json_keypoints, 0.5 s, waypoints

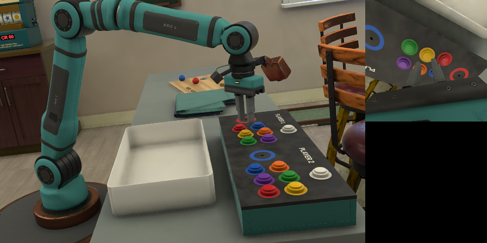R 700 -434 869, 0 -1 -100, -48 88 0, 25. Base. Camera 393 -1473 1238, 11 94 -32, 98 -16 -12
{"arm": {"points": [700.1, -432.9, 988.6, 710.7, -453.5, 868.7, 688.7, -413.7, 868.5]}, "base": [0.0, 0.0, 0.000]}

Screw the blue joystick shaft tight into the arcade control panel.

{"arm": {"points": [751.9, -223.2, 990.5, 768.9, -237.1, 870.3, 734.0, -207.9, 870.6]}, "base": [-0.1, 0.0, 0.000]}
